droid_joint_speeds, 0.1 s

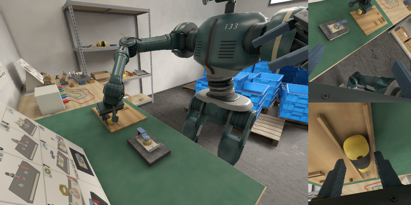R joints 88 26 -118 76 -106 91 -34, 522 -284 43, -1 -60 -80, 100 -3 0, 46. L joints 8 55 40 140 -61 92 13, 284 230 350, 34 -77 -55, -75 -57 34, 110. Torso joints 459. Base. Camera 716 337 388, -56 -72 -42, -78 63 -3

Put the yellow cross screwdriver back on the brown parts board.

[0.24, -0.07, 0.13, 0.13, 0.17, 0.29, 0.02, 0.58, 0.00, 0.00, 0.00, 0.00, 0.00, 0.00, 0.00, 0.00, 0.000, 0.000, 0.000, 0.00]
